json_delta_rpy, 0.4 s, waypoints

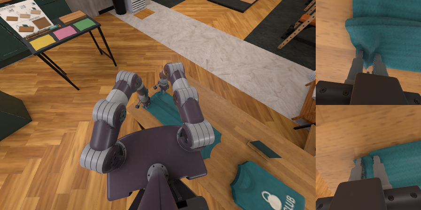R 560 -182 17, 1 0 -100, -83 -55 -1, 22. L 438 3 17, 0 1 -100, -83 -55 0, 22. Base. Camera 4 -14 862, 44 -10 -89, -21 -98 0

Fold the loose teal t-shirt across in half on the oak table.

{"right": {"position": {"x": -7.9, "y": -5.0, "z": -3.9}, "rotation": {"roll": 0.0, "pitch": 0.5, "yaw": -0.2}, "grip": 0.13}, "left": {"position": {"x": -7.7, "y": -4.8, "z": -3.1}, "rotation": {"roll": 0.1, "pitch": 0.3, "yaw": 0.0}, "grip": 0.12}, "base": {"forward": -0.1, "left": -0.1, "turn_left": 0.0}}
